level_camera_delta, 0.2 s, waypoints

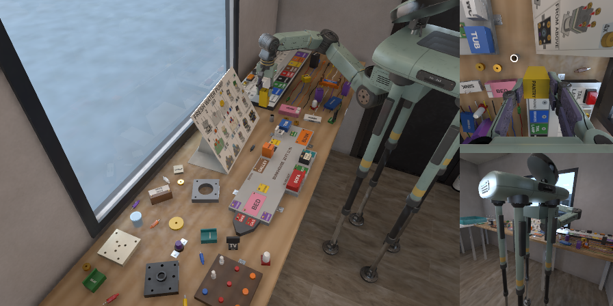R 167 875 1368, 0 100 0, -89 0 46, 41. Base. Camera 1814, 0 69 73, 100 0 0

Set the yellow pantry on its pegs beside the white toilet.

R506477455500500500492 B500500500
